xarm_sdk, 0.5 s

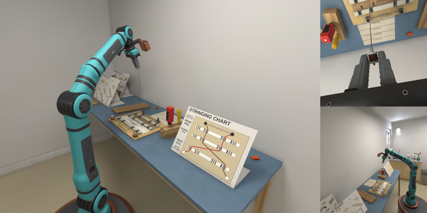R 564 85 484, 37 -10 -92, 25 97 0, 17. Base. Camera -344 -758 662, 76 54 -36, 58 -81 2
arm.set_servo_cartesian([564.4, 84.8, 484.2, 179.9, 22.7, 165.5])
arm.set_gripper_position(131)
base.move(0.0, 0.0, 0.0)

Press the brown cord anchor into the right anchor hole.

arm.set_servo_cartesian([531.4, 37.5, 416.3, 180.0, 21.7, 165.6])
arm.set_gripper_position(0)
base.move(0.1, 0.1, 0.0)
